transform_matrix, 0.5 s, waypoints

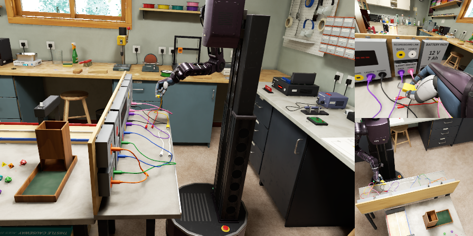R 332 -55 187, 31 47 -83, 84 -55 0, 6, tips 12 26 105, 14 51 106, 5 38 54, -8 35 49, -18 35 44. Base. Camera 327 1317 611, -7 -92 -38, -100 5 6
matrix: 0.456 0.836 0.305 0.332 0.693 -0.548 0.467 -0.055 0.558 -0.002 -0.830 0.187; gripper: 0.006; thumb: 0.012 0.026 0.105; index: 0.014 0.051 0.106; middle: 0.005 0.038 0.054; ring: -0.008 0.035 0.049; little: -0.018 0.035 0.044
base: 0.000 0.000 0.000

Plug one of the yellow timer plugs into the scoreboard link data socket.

matrix: 0.456 0.836 0.305 0.332 0.693 -0.548 0.468 -0.055 0.558 -0.001 -0.830 0.200; gripper: 0.000; thumb: 0.013 0.036 0.102; index: 0.015 0.040 0.103; ring: -0.008 0.035 0.048; little: -0.018 0.034 0.043
